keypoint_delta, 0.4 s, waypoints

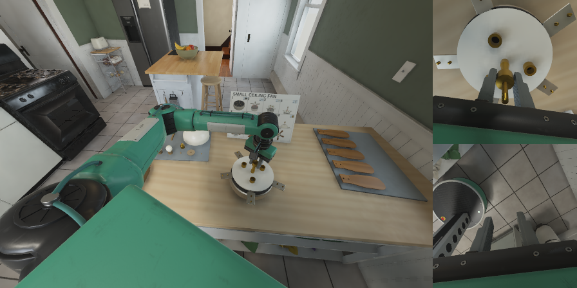R 580 377 -199, 0 100 0, 86 0 -52, 38. L 168 506 384, 0 100 0, -74 0 67, 26. Base. Head 30 45. Camera 678, 0 71 71, 100 0 0

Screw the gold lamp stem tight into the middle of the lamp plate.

R500500501499499499499499499 L499500500523499485478499514 B500500499 E498500
